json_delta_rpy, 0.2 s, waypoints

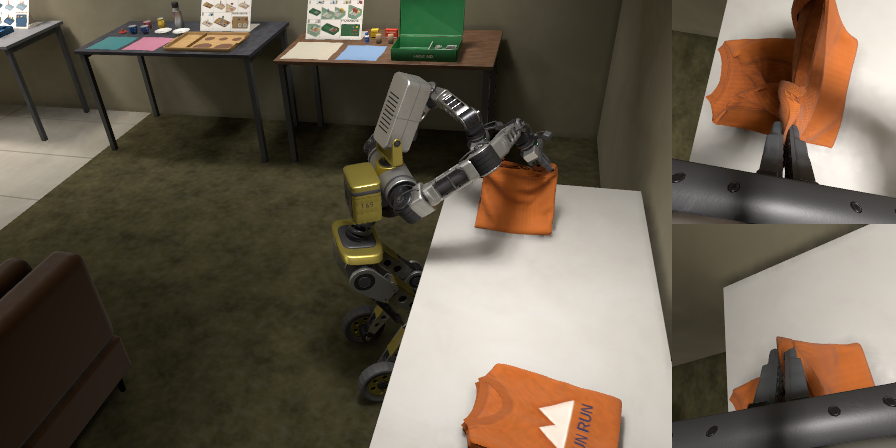R 604 -127 1014, 63 -17 -76, -47 -86 -19, 5. L 419 -26 1015, 43 -3 -90, -47 -86 -19, 5. Base. Camera -417 -1845 2133, 10 81 -57, 98 -19 -9

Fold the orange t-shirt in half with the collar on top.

{"right": {"position": {"x": 16.4, "y": 31.8, "z": -17.0}, "rotation": {"roll": 0.3, "pitch": -0.8, "yaw": 0.0}, "grip": 0.00}, "left": {"position": {"x": 16.1, "y": 31.4, "z": -17.7}, "rotation": {"roll": 0.4, "pitch": -0.3, "yaw": 0.0}, "grip": 0.00}}
